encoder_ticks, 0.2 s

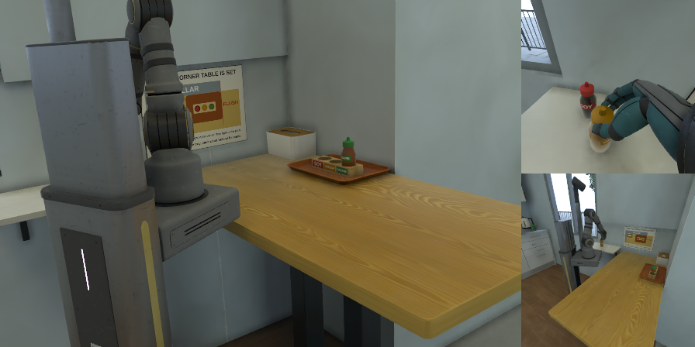R joints -41 5 22 137 -72 -26 103, 139 410 121, -54 38 -75, 58 81 0, 29, tips 12 17 104, 19 58 105, 4 59 105. Torso joints 495. Base. Camera -800 -792 414, 81 52 -26, 53 -85 -6
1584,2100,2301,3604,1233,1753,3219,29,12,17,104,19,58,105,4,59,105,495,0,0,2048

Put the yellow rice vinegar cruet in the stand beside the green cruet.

1618,2055,2272,3633,1207,1742,3256,14,16,44,95,17,40,99,4,49,102,495,0,0,2048
